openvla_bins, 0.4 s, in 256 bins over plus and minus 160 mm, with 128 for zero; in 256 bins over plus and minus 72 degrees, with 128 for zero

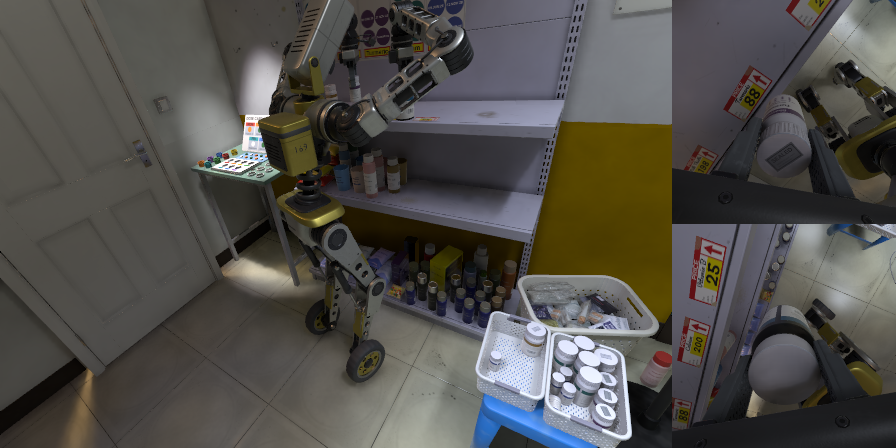R 230 -465 1068, 16 83 54, -1 54 -84, 57. L 73 -565 1266, 15 83 53, -19 55 -81, 43. Base. Camera 1448, -15 -83 -53

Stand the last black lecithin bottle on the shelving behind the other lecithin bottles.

128 128 128 126 113 118 111 131 125 138 132 149 142 76 128 128 128
